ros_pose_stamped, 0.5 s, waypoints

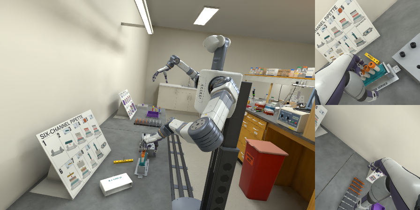R 376 -409 463, 0 0 -100, 100 0 0, 96, tips 15 -12 123, 21 106 124, 4 106 125, -13 107 122, -28 104 102. L 424 167 89, 8 0 -100, -100 5 -8, 47, tips 15 -5 124, 15 -89 126, 6 -43 76, -10 -41 66, -22 -39 60. Base. Camera 434 1026 565, -4 -98 -22, -99 2 12
right_pose: {position: {x: 0.3757, y: -0.4094, z: 0.4625}, orientation: {x: 0.707, y: 0.707, z: 0.000, w: 0.000}}
right_gripper: {position: 0.0960}
right_thumb: {thumb_x: 0.0149, thumb_y: -0.0120, thumb_z: 0.1231}
right_index: {index_x: 0.0211, index_y: 0.1056, index_z: 0.1242}
right_middle: {middle_x: 0.0039, middle_y: 0.1063, middle_z: 0.1253}
right_ring: {ring_x: -0.0126, ring_y: 0.1067, ring_z: 0.1216}
right_little: {little_x: -0.0282, little_y: 0.1044, little_z: 0.1022}
left_pose: {position: {x: 0.4239, y: 0.1670, z: 0.0892}, orientation: {x: -0.689, y: 0.723, z: -0.028, w: 0.031}}
left_gripper: {position: 0.0468}
left_thumb: {thumb_x: 0.0148, thumb_y: -0.0045, thumb_z: 0.1242}
left_index: {index_x: 0.0147, index_y: -0.0893, index_z: 0.1256}
left_middle: {middle_x: 0.0060, middle_y: -0.0435, middle_z: 0.0764}
left_ring: {ring_x: -0.0100, ring_y: -0.0408, ring_z: 0.0658}
left_little: {little_x: -0.0215, little_y: -0.0386, little_z: 0.0595}
base: {forward: 0.0000, left: 0.0000, turn_left: 0.000}

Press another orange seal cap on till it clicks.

right_pose: {position: {x: 0.3759, y: -0.4089, z: 0.4621}, orientation: {x: 0.707, y: 0.707, z: 0.000, w: 0.000}}
left_pose: {position: {x: 0.4243, y: 0.1693, z: 0.0703}, orientation: {x: -0.690, y: 0.723, z: -0.028, w: 0.030}}
left_gripper: {position: 0.0472}
left_thumb: {thumb_x: 0.0148, thumb_y: -0.0043, thumb_z: 0.1245}
left_index: {index_x: 0.0151, index_y: -0.0900, index_z: 0.1256}
left_middle: {middle_x: 0.0059, middle_y: -0.0435, middle_z: 0.0749}
left_ring: {ring_x: -0.0100, ring_y: -0.0406, ring_z: 0.0655}
left_little: {little_x: -0.0213, little_y: -0.0386, little_z: 0.0597}
base: {forward: 0.0000, left: -0.0001, turn_left: 0.000}
